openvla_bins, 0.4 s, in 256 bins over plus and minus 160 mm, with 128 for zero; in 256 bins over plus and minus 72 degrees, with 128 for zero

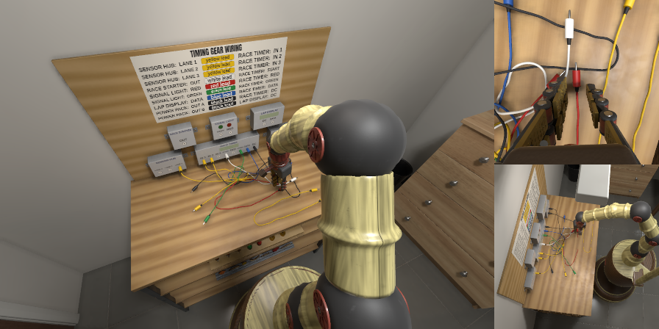R 149 91 892, 14 59 79, 55 62 -56, 29. Base. Head -22 48. Camera 777, 0 -67 -74

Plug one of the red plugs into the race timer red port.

128 141 143 128 128 128 44 128 128 128 128 128
